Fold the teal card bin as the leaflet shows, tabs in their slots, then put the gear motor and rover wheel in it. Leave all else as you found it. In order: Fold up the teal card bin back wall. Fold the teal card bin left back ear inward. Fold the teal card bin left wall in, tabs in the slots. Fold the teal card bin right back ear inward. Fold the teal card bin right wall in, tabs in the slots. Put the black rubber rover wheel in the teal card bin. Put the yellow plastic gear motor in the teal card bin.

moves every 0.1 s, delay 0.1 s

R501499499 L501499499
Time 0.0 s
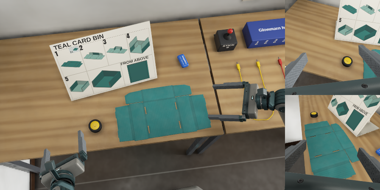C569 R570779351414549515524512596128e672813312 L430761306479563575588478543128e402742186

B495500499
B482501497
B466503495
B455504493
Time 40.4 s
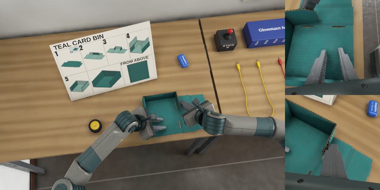C569 R543815361471576558590500545000e645781316 L523821339555581519533500406029e432787263

R472500501500522500500
R473501507500519500500
R475501511499516500500
R480501514499512499500
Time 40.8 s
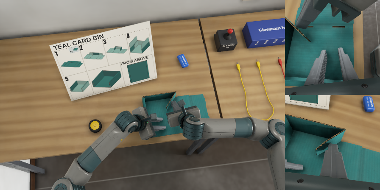C569 R535815361484576563597500524000e630782317 L523821339555581519533500406029e432787263

R485501513500508500500
R491500509
R498500503
R513499491e515490503
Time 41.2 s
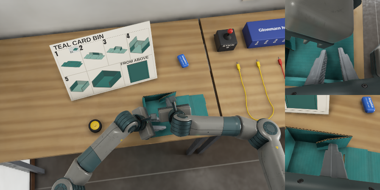C569 R529815365490577564599500515000e619781317 L523821339556581519533500406029e432787263

R528498480e531487504
R541498480e541491502
R546499485e545498499
R552497485
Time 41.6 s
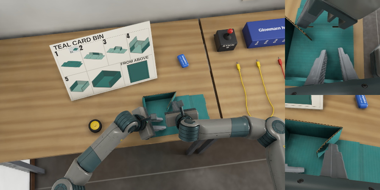C569 R540815359490576564599500515000e630778318 L523821339556581519533500406029e432787263

R556494480
R561493480
R563496485
R563502495
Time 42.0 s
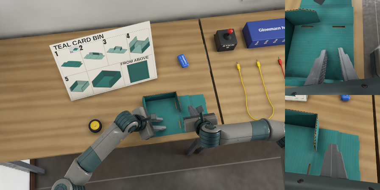C569 R560813354489576564599501516000e650778315 L523821339556581519533500406029e432787263

R559508501
R549515505
R538519505
R523516503
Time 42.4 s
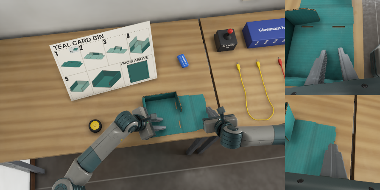C569 R577817354490576564599500516000e668780309 L523821339555581519533500406029e432787263

hold
hold
hold
hold
R498505500
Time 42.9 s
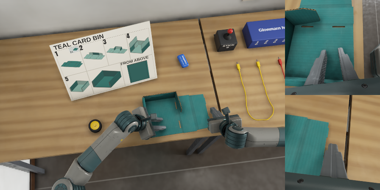C569 R580819355490576564599500515000e670781307 L523821339555581519533500406029e432787263

R497510500e496501501
R496512500e496503501
R496508500500500499500e496501502
R494504500e494504502
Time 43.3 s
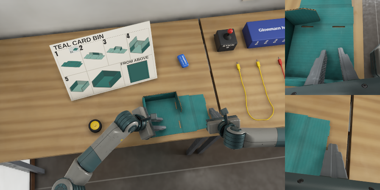C569 R579822355490576564599500515000e670782307 L523821339555581519533500406029e432787263

R492501499e492503503
R492501499e492502503
R494500499499500501500
R495496500499500506500
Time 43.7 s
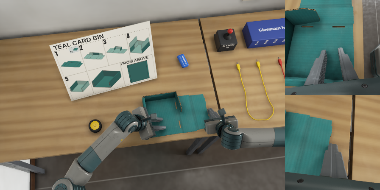C569 R578822354491576564599499515000e667782308 L523821339555581519533500406029e432787263

R495491500498499513500
R495487500497499519500
R494485499497499523500
R492484499497500524500
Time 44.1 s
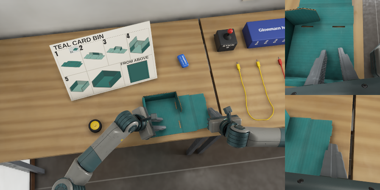C569 R578819355481576562598513515000e672783306 L523821339555581519533500406029e432787263

R489483498497499524500
R485487498497499521500
R481493497498499518500
R475502496499500512500e496513498
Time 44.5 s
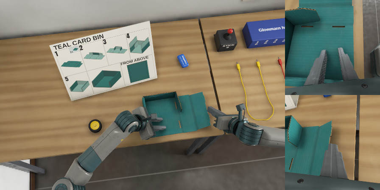C569 R575814354462571559592538514000e681786300 L523821339555581519533500406029e432787263

R471508495499499507500
R476504496
R481495496499499503500
R480483498499500506500
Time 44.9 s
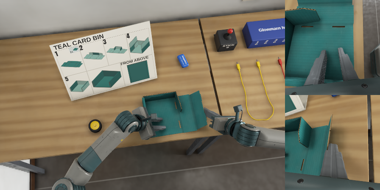C569 R568815353456569558588545514000e679789300 L523821339555581519533500406029e432787263

R478470498499500509500
R480474498
R485485498
hold
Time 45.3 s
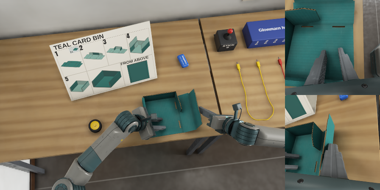C569 R562807352451566557585552513000e675788303 L523821339555581520533500406029e432787263

hold
hold
R489497499500500503540
R478494497500500505540
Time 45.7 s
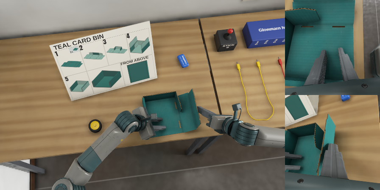C569 R562806352450565557584552513000e675788303 L523821339555581520533500406029e432787263

R466493496499500506533e475506510
R460496495499500504500e467504514
R460501495
R464506495
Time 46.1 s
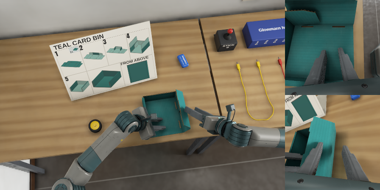C569 R551804350447563557581557513048e668790306 L523821339555581520533500406029e432787263

R472511496500500497500
R479513497501500493500
R485514498502500487500
R488514498503499482500
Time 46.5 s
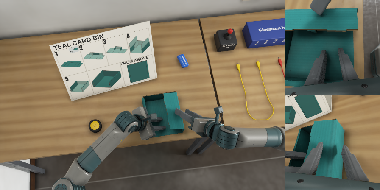C569 R542807349450565558584553513048e655791310 L523821339555581520533500406029e432787263

R493513499503500478500
R497513499503500476500
R500513500503500475500e462476514
R503516500503500475500e465477512
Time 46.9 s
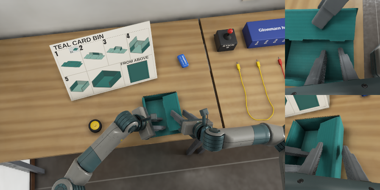C569 R539811349468573561594529515048e642785315 L523821339555581520533500406029e432787263

R506519501503500475500e466481509
R508519501503501477500e471480508
R507514501502501484500e479484505
R505508501501500491500
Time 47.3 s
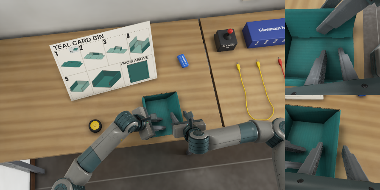C569 R541816349486576563599505516048e634779317 L523821339555581520533500406029e432787263

hold
hold
hold
R501500500499500500460e500496501
